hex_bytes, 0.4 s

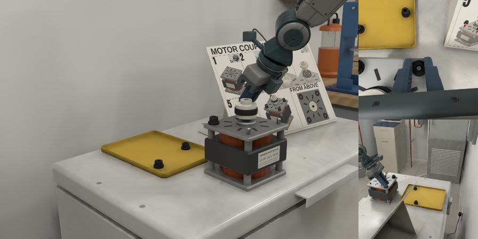R 152 273 1023, -39 84 38, 69 -1 72, 18. Camera 423, -1 29 96, 100 2 0

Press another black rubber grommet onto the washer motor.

7C480486B7F28067F8E44
